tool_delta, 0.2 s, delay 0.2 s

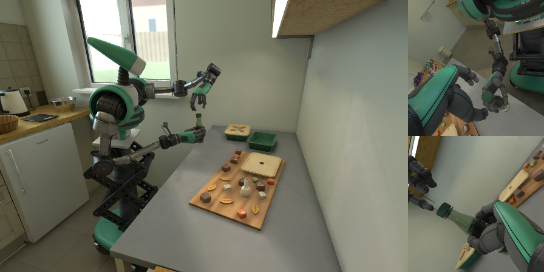R -24 396 1144, 65 -19 74, 74 -7 -67, 30, tips 14 26 124, 20 72 125, 4 71 124, -13 70 121, -29 74 110. L -28 270 1134, 0 100 0, 69 0 72, 62, tips 15 -9 124, 24 -85 125, 6 -86 125, -10 -40 66, -21 -39 60. Base. Camera 540, 0 36 93, 100 0 0

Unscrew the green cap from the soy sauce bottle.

R498501498500500500485t502527491i500481495m500496498r501495499l501497499 L498495500500500503501t500500500i500500500m500500500r500500500l501500500 B500500500
